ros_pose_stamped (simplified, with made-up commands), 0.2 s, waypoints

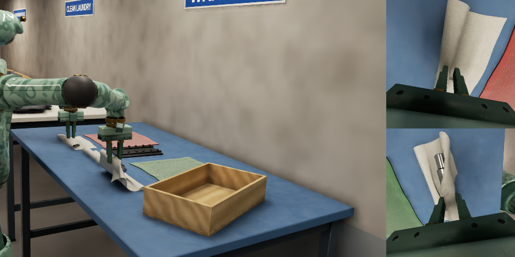R 460 -292 82, 0 0 -100, -100 0 0, 25. L 484 304 38, 1 0 -100, 100 -1 1, 14. Base. Camera -99 -1630 496, 54 82 -20, 84 -54 6
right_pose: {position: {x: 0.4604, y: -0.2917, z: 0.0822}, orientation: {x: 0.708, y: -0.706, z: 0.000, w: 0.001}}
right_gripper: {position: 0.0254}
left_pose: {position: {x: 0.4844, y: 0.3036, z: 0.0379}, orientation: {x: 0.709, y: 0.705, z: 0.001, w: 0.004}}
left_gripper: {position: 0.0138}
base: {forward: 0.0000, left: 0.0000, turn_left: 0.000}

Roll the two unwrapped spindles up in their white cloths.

right_pose: {position: {x: 0.4466, y: -0.2910, z: 0.0697}, orientation: {x: 0.708, y: -0.706, z: -0.005, w: 0.004}}
right_gripper: {position: 0.0000}
left_pose: {position: {x: 0.4843, y: 0.3037, z: 0.0372}, orientation: {x: 0.709, y: 0.705, z: 0.001, w: 0.005}}
